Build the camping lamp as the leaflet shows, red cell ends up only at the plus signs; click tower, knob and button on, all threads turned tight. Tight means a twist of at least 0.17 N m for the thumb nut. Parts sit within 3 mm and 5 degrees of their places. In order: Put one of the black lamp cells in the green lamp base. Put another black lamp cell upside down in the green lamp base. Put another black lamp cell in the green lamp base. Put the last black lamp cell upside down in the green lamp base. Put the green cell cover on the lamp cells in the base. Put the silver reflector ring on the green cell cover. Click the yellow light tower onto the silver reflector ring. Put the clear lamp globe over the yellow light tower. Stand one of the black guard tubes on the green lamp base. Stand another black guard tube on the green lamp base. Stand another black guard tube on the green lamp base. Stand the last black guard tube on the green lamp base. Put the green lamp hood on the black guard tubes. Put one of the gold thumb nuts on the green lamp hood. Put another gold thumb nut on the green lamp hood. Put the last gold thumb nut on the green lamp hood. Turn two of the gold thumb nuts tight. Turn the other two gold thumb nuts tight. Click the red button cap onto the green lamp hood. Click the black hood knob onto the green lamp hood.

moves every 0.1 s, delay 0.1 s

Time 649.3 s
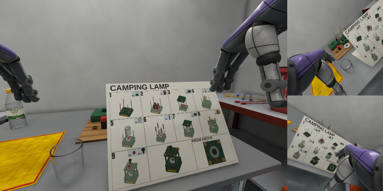C513 R542513300500600500497500600096t515488623i521606624m504606625r487607622e601511266 L439518296500600500503500400096t515512623i521394624m504394625r487393622e388520253 E498512

hold
R500499500 L500499500
R500495499e500495499 L500495499e500496499
R500490499e500491498 L500490499e501491498
R500486499e500487497 L500486499e501486497
R500483499e499484498 L500482499e501483498
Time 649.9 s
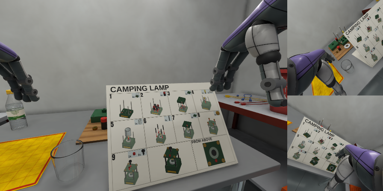C513 R542512301500600500497500600096t515488623i521606624m504606625r487607622e600510266 L439518296500600500503500400096t515512623i521394624m504394625r487393622e388519253 E498512

R500478499501500500500e499479497 L500478499501500500500e502479498
R500475499e498477497 L500475499e502477498
R500472499e497476497 L500473499e504476499
R500473500e496477498 L500473500e504476499
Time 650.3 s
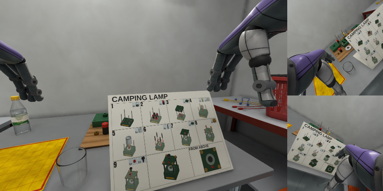C513 R542513304500600501497499600096t515488623i521606624m504606625r487607622e599513269 L439518300500600501503501400096t515512623i521394624m504394625r487393622e389522256 E498512

R500477500e497479498 L500477500e503478499
R500480500e499480497 L500479500e502480498
R500478500e499479497 L500479500e502480498
R500478500e498479498 L500478500e502479497
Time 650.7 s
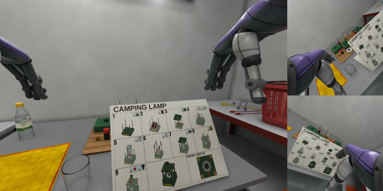C513 R542513307500600501497499600096t515488623i521606624m504606625r487607622e598514271 L439518303500600501503501400096t515512623i521394624m504394625r487393622e390523259 E498512

R500477500e498479498 L500477500e502478498
R500477500e498479497 L500477500e502478498
R500481500e499481497 L500481500e501481498
R500480501e499480497 L500480501e502480498
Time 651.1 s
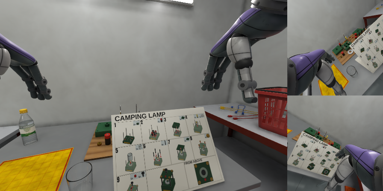C513 R542514310500600501497499600096t515488623i521606624m504606625r487607622e597514272 L439519306500600501503501400096t515512623i521394624m504394625r487393622e391522260 E498512

R500480501e499480498 L500480501e502480498
R500479500e498480498 L500479500e502480498
R500478500e498480498 L500479500e502480498
R500480500e498481498 L500480500e502481498
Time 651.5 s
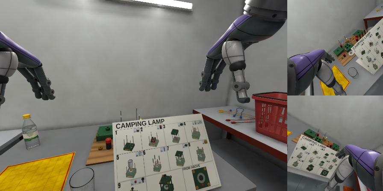C513 R541514312500600501497499600096t515488623i521606624m504606625r487607622e597515274 L439519308500600501503501400096t515512623i521394624m504394625r487393622e392523262 E498512

R500483500e499483498 L500482501e501483498
R500482500e499482498 L500482501e501482499
R500480501e499481498 L500481500e501481498
R500479501e498480498 L500479500e502480499
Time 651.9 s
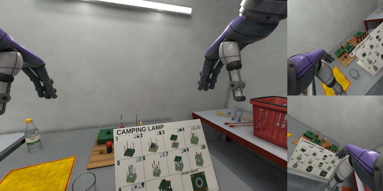C513 R541514315500600501497499600096t515488623i521606624m504606625r487607622e596517275 L439520311500600501503501400096t515512623i521394624m504394625r487393622e392525263 E498512

R500480500e499481498 L500480500e502481499
R500479500e498481499 L500479500e502480499
R500479500e498480499 L500479500e501479498
R500478500e498478498 L500477500e502478498
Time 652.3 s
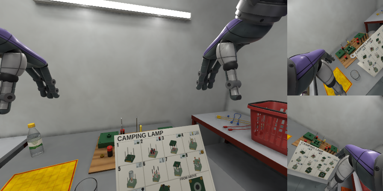C513 R541514317500600501497499600096t515488623i521606624m504606625r487607622e595517277 L439519313500600501503501400096t515512623i521394624m504394625r487393622e393525265 E498512

R500479500e498480498 L500479500e502480499
R500480500e498481499 L500480500e502481499
R500480501e499481499 L500481500e501481499
R500480501e499479498 L500480501e501479498
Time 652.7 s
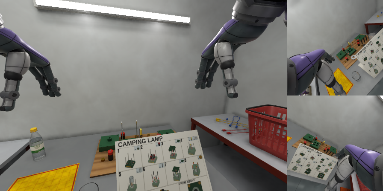C513 R541514318500600501497499600096t515488623i521606624m504606625r487607622e595516277 L439519314500600501503501400096t515512623i521394624m504394625r487393622e393524266 E498512

R500483501e500481498 L500483501e500481497
R500487500e501485498 L500487501e500485497
R500492500e500490499 L500491501e500490499
R500497501499500500500e500496500 L500497501499500500500e501495500
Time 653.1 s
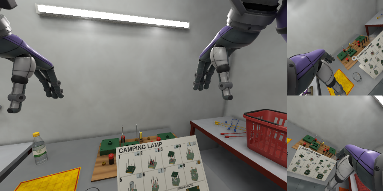C513 R541516321500600501497499600096t515488623i521606624m504606625r487607622e595519279 L439522317500600501503501400096t515512623i521394624m504394625r487393622e393527267 E498512

hold
hold
hold
hold
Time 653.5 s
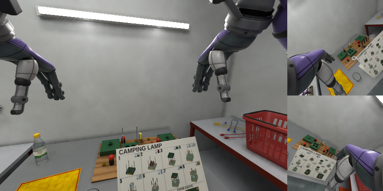C513 R541517321500600500496500600096t515488623i521606624m504606625r487607622e595519279 L439522317500600500503500400096t515512623i521394624m504394625r487393622e393527268 E498512

hold
E501510
E502535
E504568
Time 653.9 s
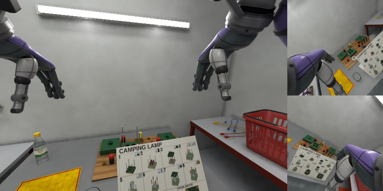C515 R541516321500600500497500600096t515488623i521606624m504606625r487607622e595518279 L439521317500600500503500400096t515512623i521394624m504394625r487393622e394526268 E498514

E505597
E506610
E506604
E505577
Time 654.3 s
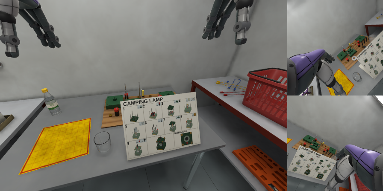C542 R544505320500600500500500600096t515488623i521606624m504606625r487607622e596507276 L442510319500600500500500400096t515512623i521394624m504394625r487393622e395515271 E500541

hold
hold
hold
hold
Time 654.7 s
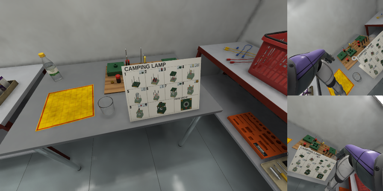C548 R545503320500600500500500600096t515488623i521606624m504606625r487607622e596505276 L442508320500600500499500400096t515512623i521394624m504394625r487393622e395513272 E500547

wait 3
B502499500
B507498502
B516496504
B525493507
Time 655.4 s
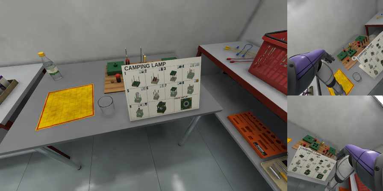C548 R545502320500600500500500600096t515488623i521606624m504606625r487607622e597505278 L442507320500600500499500400096t515512623i521394624m504394625r487393622e395513274 E500547

B533491508
B541489510
B549487512
B555486514
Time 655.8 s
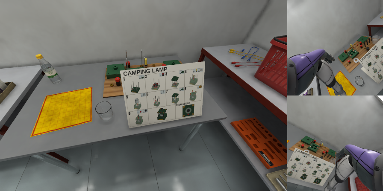C548 R545502320500600500500500600096t515488623i521606624m504606625r487607622e597505280 L442508320500600500499500400096t515512623i521394624m504394625r487393622e395513275 E500547

B560484516
B565483517
B568482517
B570482517
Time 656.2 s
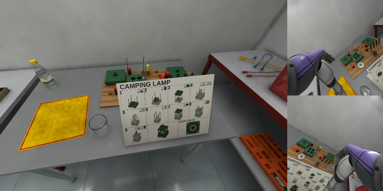C548 R545502320500600500500500600096t515488623i521606624m504606625r487607622e597505281 L442508320500600500499500400096t515512623i521394624m504394625r487393622e396513276 E500547

B570482518
B571482518
B570482518
B568482517
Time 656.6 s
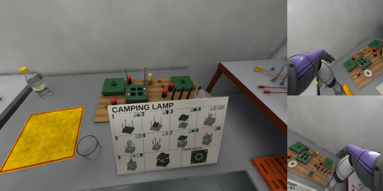C548 R545502320500600500500500600096t515488623i521606624m504606625r487607622e597505280 L442508320500600500499500400096t515512623i521394624m504394625r487393622e396513275 E500547

B564483517
B561484515
B556486514
B549487512
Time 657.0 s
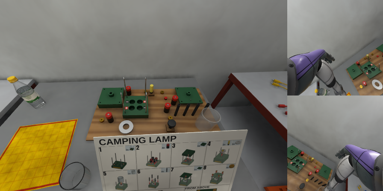C548 R545503320500600500500500600096t515488623i521606624m504606625r487607622e596505276 L442508320500600500499500400096t515512623i521394624m504394625r487393622e395513272 E500547

B542489511
B535490509
B526493507
B517495505
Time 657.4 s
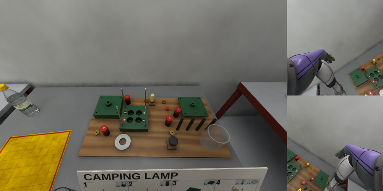C548 R545503320500600500500500600096t515488623i521606624m504606625r487607622e596505275 L442508320500600500499500400096t515512623i521394624m504394625r487393622e395512272 E500547

B509498502
hold
hold
hold
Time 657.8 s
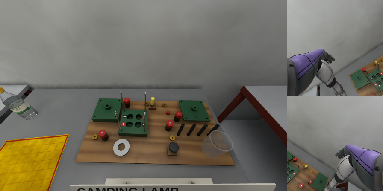C548 R545502320500600500500500600096t515488623i521606624m504606625r487607622e596505276 L442508320500600500499500400096t515512623i521394624m504394625r487393622e395513272 E500547

hold
hold
hold
hold
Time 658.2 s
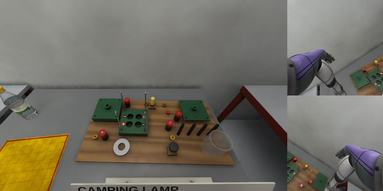C548 R545502320500600500500500600096t515488623i521606624m504606625r487607622e596505276 L442508320500600500499500400096t515512623i521394624m504394625r487393622e395513272 E500547

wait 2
Li501500500r500511501
Li502500500m501500500r500542494
Li502500500m502500500r502563467
Lr503550448
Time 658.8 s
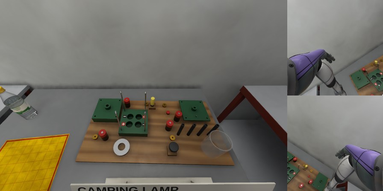C548 R545502320500600500500500600096t515488623i521606624m504606625r487607622e596505276 L442508320500600500499500400096t515512623i523395624m505394625r488438613e395513272 E500547

Lr502522457
Lr501502478
Lr500500492
Lr500500496
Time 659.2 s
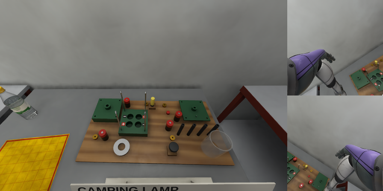C548 R545502320500600500500500600096t515488623i521606624m504606625r487607622e596505276 L442508320500600500499500400096t515512623i523394624m506394625r490460568e395513272 E500547

hold
Ri501500500r500489501
Ri502500500m501500500r500458494
Ri502500500m502500500r502437467
Rm502500500r503450448
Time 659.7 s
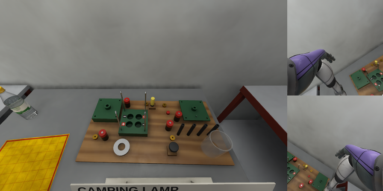C548 R545502320500600500500500600096t515488623i523605624m505606625r487576620e596505276 L442508320500600500499500400096t515512623i523394624m506394625r490460566e395513272 E500547

Rr502479458
Rr501497480
Rr500499493
Rr500500495
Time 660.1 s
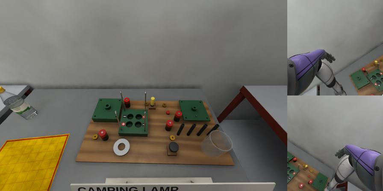C548 R545502320500600500500500600096t515488623i523606624m506606625r490540570e596505276 L442508320500600500499500400096t515512623i523394624m506394625r490460566e395513272 E500547

hold
R497501500500499502500
R493503500499498504500
R489505500498497506500
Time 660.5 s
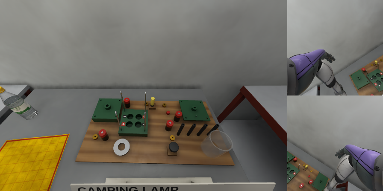C548 R544503320498600500500500600096t515488623i523606624m506606625r490540566e597506276 L442508320500600500499500400096t515512623i523394624m506394625r490460566e395513272 E500547

R485507500497495509500e503505500
R481508499496494513500e505507499
R477508497495494516500e506509499
R472507494494493519500e505510500
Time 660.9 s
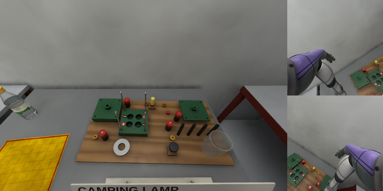C548 R535506320480598493491505599096t515488623i523606624m506606625r490540566e598508277 L442508320500600500499500400096t515512623i523394624m506394625r490460566e395513272 E500547

R469505491492493522500e506513500
R467503488490493526500e507514499
R466498486487493529500e507515499
R466492483484494531500e507516499
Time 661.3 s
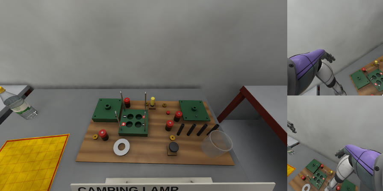C548 R520507314449583477477513597096t515488623i523606624m506606625r490540566e600514276 L442508320500600500499500400096t515512623i523394624m506394625r490460566e395513272 E500547

R468485481481495534500e508518498
R471478480477496537500e509520497
R478470483473497539500e509522497
R486463488469499540500e510523495
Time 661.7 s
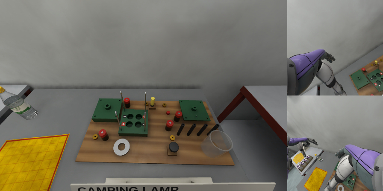C548 R507496306420538454462527588096t515488623i523606624m506606625r490540566e603521276 L442508320500600500499500400096t515512623i523394624m506394625r490460566e395513272 E500547

R496457495465500542500e510521493
R507455505461501542500e510522492
R517455516458502542500e510522491
R528461529455504542500e510523490
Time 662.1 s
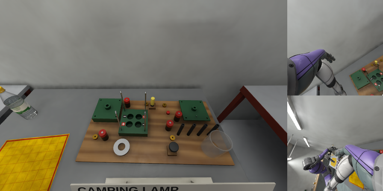C548 R508475307419461455442541570096t515488623i523606624m506606625r490540566e607530273 L442508320500600500499500400096t515512623i523394624m506394625r490460566e395513272 E500547

R537471541453505541500e510519488
R544484550451506540500e510519487
R547501556450507538500e509517487
R549520560448508537500
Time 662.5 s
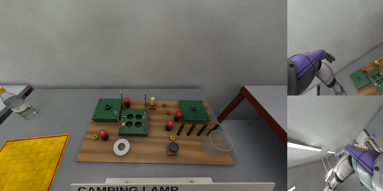C548 R524465325451413500424543549096t515488623i523606624m506606625r490540566e611537267 L442508320500600500499500400096t515512623i523394624m506394625r490460566e395513272 E500547

R548537560447509536500
R547554558446510534500e506509489
R544569554444510533500e504507493
R541585550440511535500e502504497
